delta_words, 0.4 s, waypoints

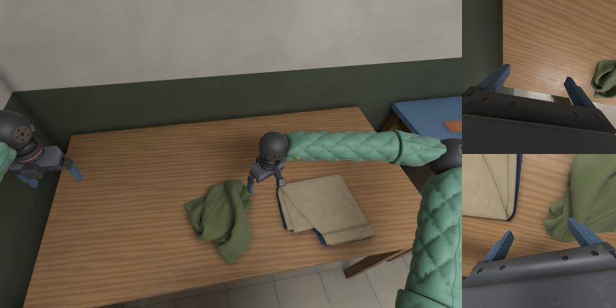R 144 772 466, 0 100 0, -84 0 -55, 110. L -480 626 373, 0 100 0, 98 0 17, 110. Base. Camera 913, 3 79 61, 100 -3 0

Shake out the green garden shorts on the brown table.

R left 3 down 14 near 9 ccw 2 L near 1 tipaway 0
